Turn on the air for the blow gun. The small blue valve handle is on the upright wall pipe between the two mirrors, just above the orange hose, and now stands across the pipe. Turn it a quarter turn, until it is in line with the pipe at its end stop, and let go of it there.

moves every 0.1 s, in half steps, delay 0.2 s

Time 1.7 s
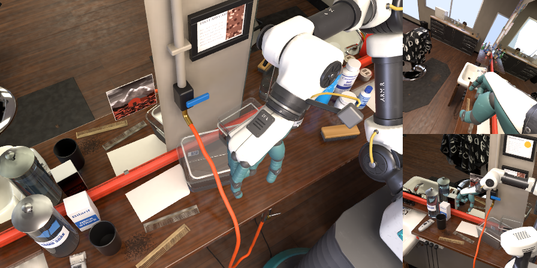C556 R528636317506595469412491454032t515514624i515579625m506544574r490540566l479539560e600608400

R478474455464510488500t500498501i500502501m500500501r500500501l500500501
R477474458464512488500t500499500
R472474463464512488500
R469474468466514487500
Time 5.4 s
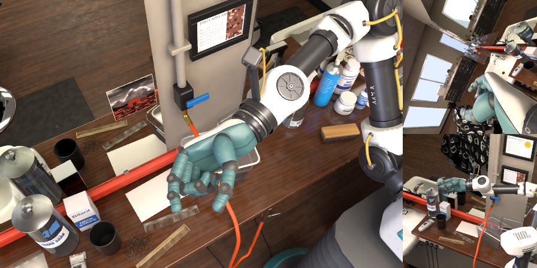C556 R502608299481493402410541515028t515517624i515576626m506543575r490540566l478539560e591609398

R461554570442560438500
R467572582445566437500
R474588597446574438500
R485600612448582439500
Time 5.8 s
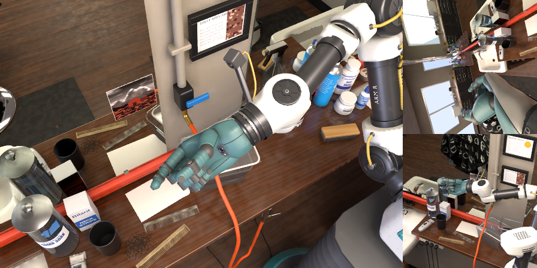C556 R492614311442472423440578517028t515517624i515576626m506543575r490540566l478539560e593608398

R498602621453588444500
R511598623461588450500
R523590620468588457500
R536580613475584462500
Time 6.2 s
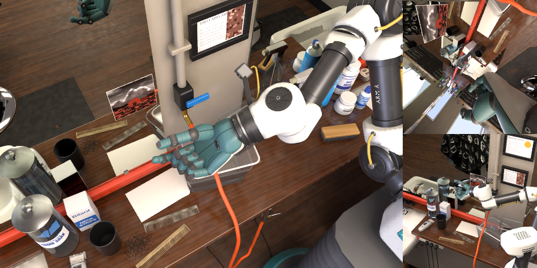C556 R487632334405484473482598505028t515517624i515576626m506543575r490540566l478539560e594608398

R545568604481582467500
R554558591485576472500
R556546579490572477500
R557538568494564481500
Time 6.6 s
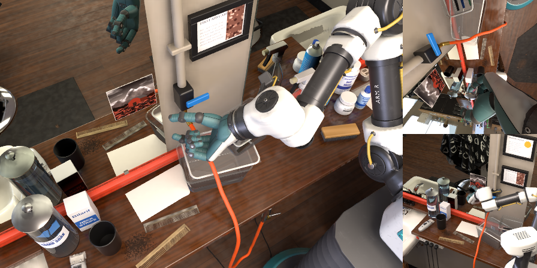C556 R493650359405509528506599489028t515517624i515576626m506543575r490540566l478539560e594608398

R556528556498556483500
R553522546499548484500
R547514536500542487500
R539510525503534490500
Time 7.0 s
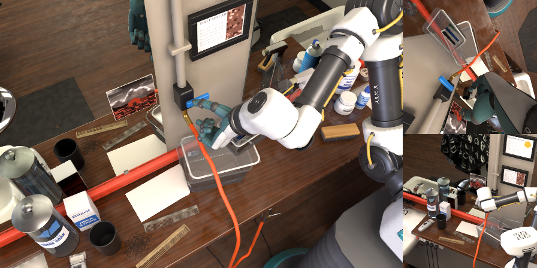C556 R505659375427523564513597479028t515517624i515576626m506543575r490540566l478539560e593608398

R530506516502524492500
R520504508503516495500
R510500503501508498500
R503498499
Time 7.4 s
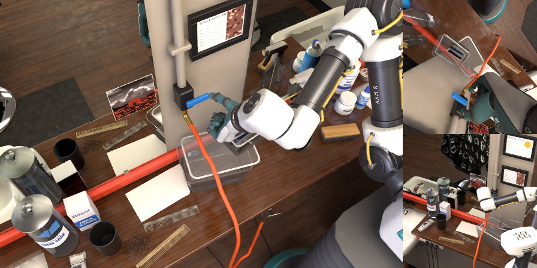C556 R514662382446528579515596477028t515517624i515576626m506543575r490540566l478539560e593607397

hold
hold
hold
R492508516t500505500i499495500
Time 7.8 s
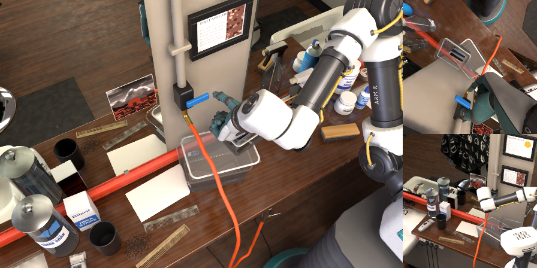C556 R515663383449528581515596476028t515517624i515576626m506543575r490540566l478539560e592607397

R482522534498500499500i499494500
R472532549t500505500i500494499
R471530551t500504500i500495499
R476522542t500504500i500496500
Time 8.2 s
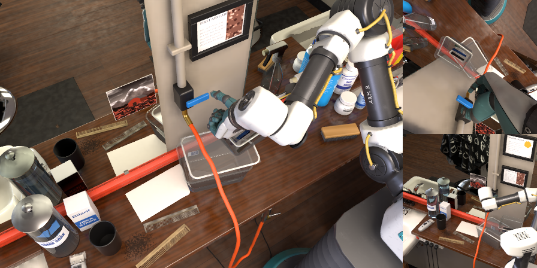C556 R514665387449529581515596476022t515521624i515572626m506543574r490540566l478539560e588614404

R483512527502502501500t500504500
R490504511t500504499i500496499r500500499l501500499
R495498502t501517496i502483495m500500497r500500498l501500498
R498496499t500501500i500499500m500501500r500501500l501500500
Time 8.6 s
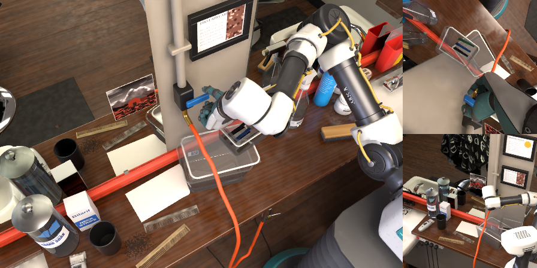C556 R509670396450529581515596475016t515525624i515568626m506543574r490540566l478539560e579636418

Ri500504501m500500501r500500501
Rt500492502m500500502r500500501l500500501
R499498497t500501501i500497501
Rt500504500i500496500
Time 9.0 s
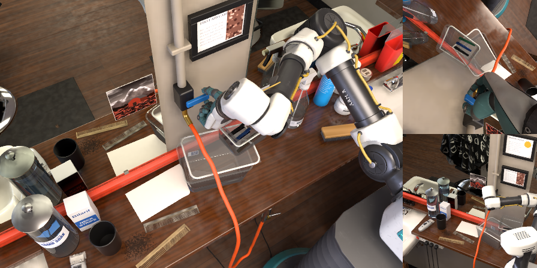C556 R509670396450529582515596476012t515528624i515567625m506544574r490540566l479539560e578640419

Rt500506500i500495500
Rt500505500i501493500
Rt500504500i500494500
Rt500508498i501491497m500500499
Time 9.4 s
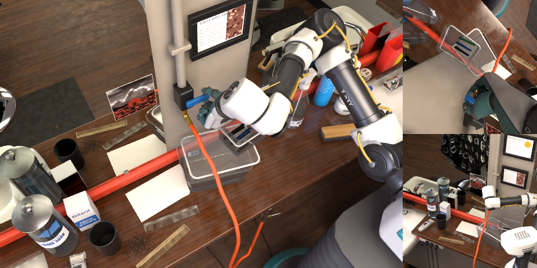C556 R508671396450529582515596476007t515531624i515563626m506544575r490540566l479539560e578640419

Rt502525490i504475489m500500497r500500497l500500498
Rt505539479i508462477
R500494496t506542475i508459473m500500497r500500497l501500497
R503490495502498496500t506543475i507457472m500500497r500500497
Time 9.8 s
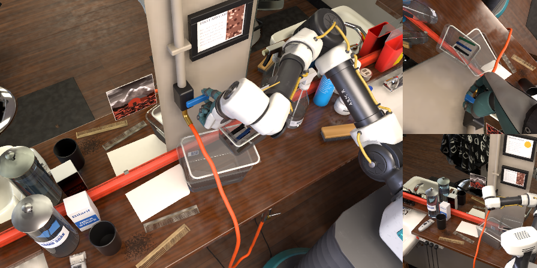C556 R508671396450529581515596476004t515534624i518561626m506544573r490540565l479539559e578640419

R503484495504496493500m500500497r500500497l501501497
R502480492509492487500t506540477m500500497r500500497
R500474491512488481500t506537478i510453471m500500497r500500497l500500498
R499472488517482475500t505534480i511451469m500500497r500501497l500500498
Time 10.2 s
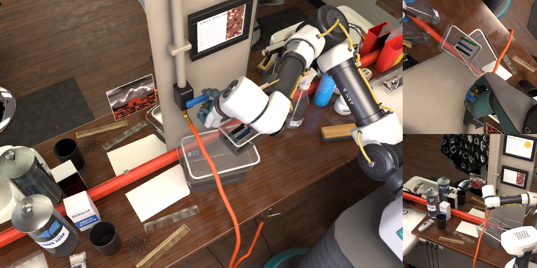C556 R508670397449529581518596477001t515539623i515565626m506544569r490540561l479540555e579637418

R499472488521480473500t504529483i512447468m500500497l500500498
R500474487522480471500
R498474486521480473500t503526485m500500497r500501498l500501498
R496474487523480474500
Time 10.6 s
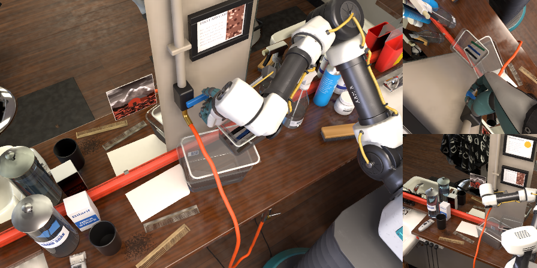C556 R508667397445529579536593491000t517545620i514571626m506544566r490541558l479540553e581625411

R497474485524480472500
R495476484524480472500i512445467m500501499r499501499l500501499
R493476483523480474500
R492478485525480474500t502525485r499502499
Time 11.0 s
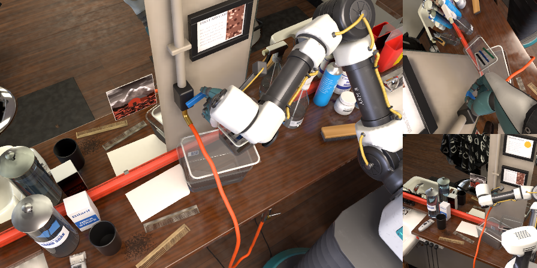C556 R507664396441529575553584510000t517545621i514570626m507544563r490541557l478541551e581617402

R491478482526480475500
R491480482526480475500
R490480481526480475500
R490482481526480475500
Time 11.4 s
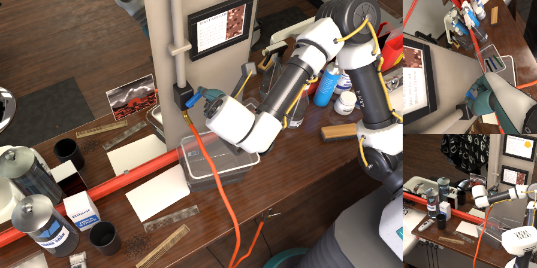C556 R505662394436528572564571529000t517545621i514570626m506545563r490543556l478542551e579612395

R488482480526478475500
R486484479528478476500t501525486
R486486479528478476500
R484488478530480477500
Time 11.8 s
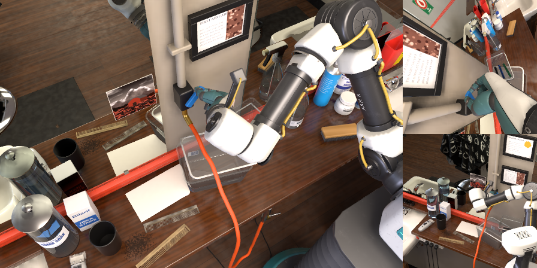C556 R503660393432528568570553548000t517545621i514571625m506545563r489543556l478542551e577610390

R483490480530480477500
R482490479530478477500
R481492481530478477500t501524486i512444467
R480496487526480480500t503520488
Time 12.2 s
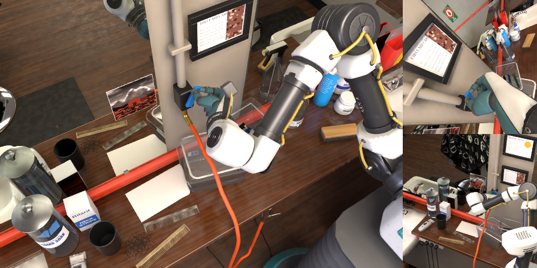C556 R502659390428527564570531565000t515547620i515569625m506545563r489543556l478542551e574610386

R481498488524482483500
R481498485517488489500i511448468
R479498484t504522488
R479498484
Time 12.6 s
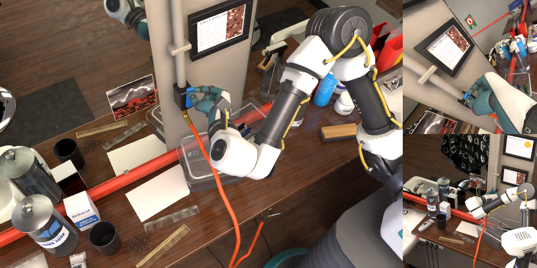C556 R499658388424527560564510576000t513546620i515565624m507545563r489543556l478542551e571612387

R479498484
Rt508529481i510453475
R481498488
Rt506518487
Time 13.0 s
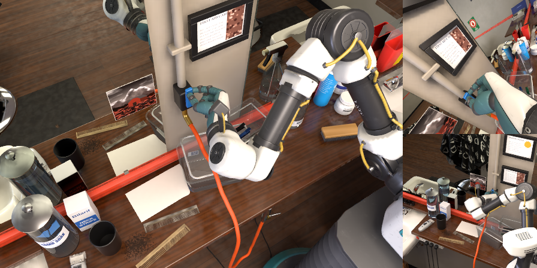C556 R499658388425527560564508577000t513548620i515567624m507545563r489543556l478542551e570611384

Rt502508494i510452474
hold
Rt502508494
R481500488
hold
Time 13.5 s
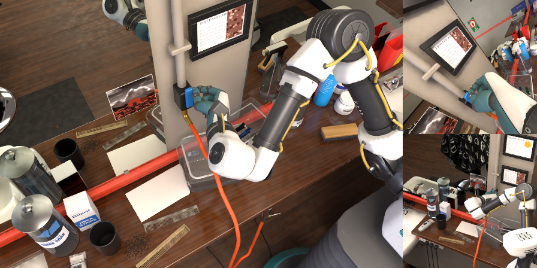C556 R499658388425527560564508576000t517562612i515567625m506546562r489543556l478542551e570611383

R483498489t502505497i509454477m500499501r500500501l500500501
R489498492t500489506i505471490m500499505r501498503l501498502
R494498495t498467511i501496499m500498508r501497506l500499504
R496498498t497460512i499508500m500499507r500498508l501498505
R498496499t497455510i498510500m500500506r500499507
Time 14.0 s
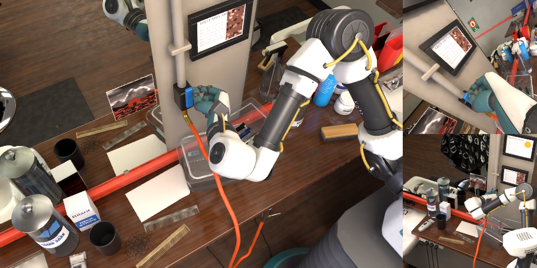C556 R499658388425527560564508576000t518560613i517566625m506545564r490542558l478541552e570611383

R506496501t499478503i499508500m500500505l500500502
R518494500t500493500i499504500r500500502l500500502
R525492495t500502500i500501500
R528488485498496499500i500498500
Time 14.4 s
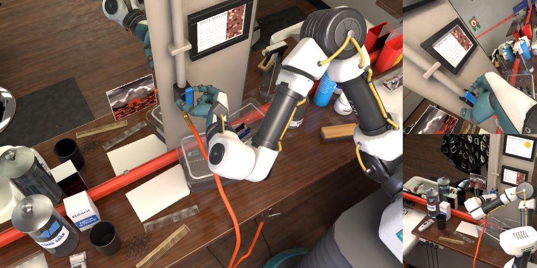C556 R498659388424527559563508577028t515516624i515576625m506544573r490540565l478540557e571613388

R525486477495488497500l500500502
R522484471490478497500
R519482467488472496500
R520480465487468495500
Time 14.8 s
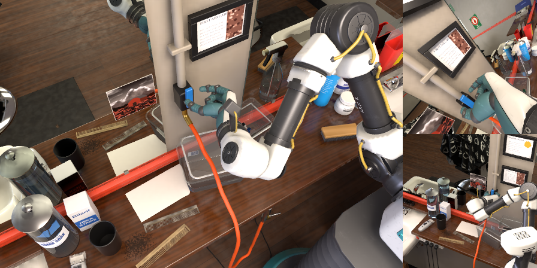C556 R503657385421529555559509580025t515519624i515575625m506544574r490540566l478539559e575610388

R522480466485468494500
R524480467485468494500
R525480466485468494500
R521482468487470495500
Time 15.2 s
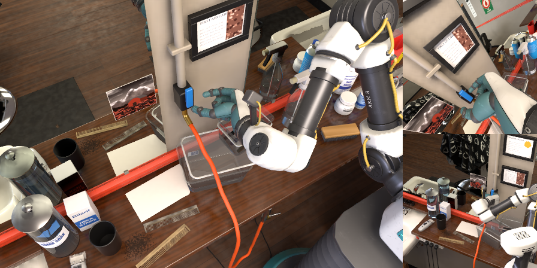C556 R506654379413535535542516589025t515519624i515575625m507544574r490540566l478540559e585608393

R517484473488474496500
R511490479493482496500
R505492487
hold
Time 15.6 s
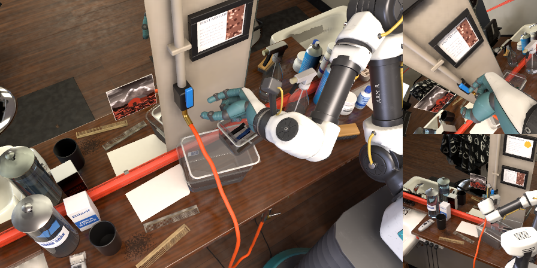C556 R510652373409540515525523594025t515519624i515575625m507544574r490540566l478540559e595608399

hold
hold
hold
hold
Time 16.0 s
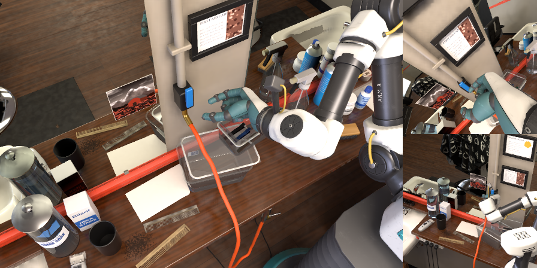C556 R510651372409541513523523594025t515519624i515575625m507544574r490540566l478540559e597608400

hold
hold
hold
hold
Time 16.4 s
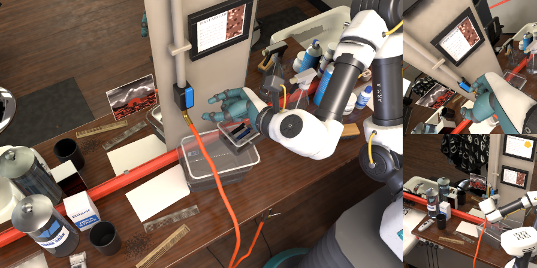C556 R510651372409541513523523594025t515519624i515575625m507544574r490540566l478540559e597608400

hold
hold
hold
hold
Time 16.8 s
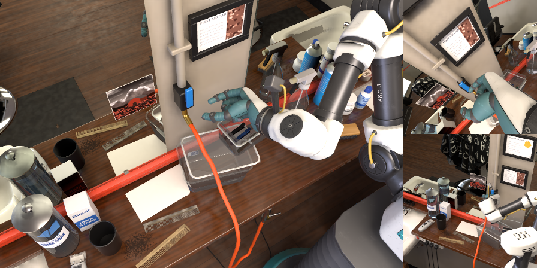C556 R510651372409541513523523594025t515519624i515575625m507544574r490540566l478540559e597608400

done
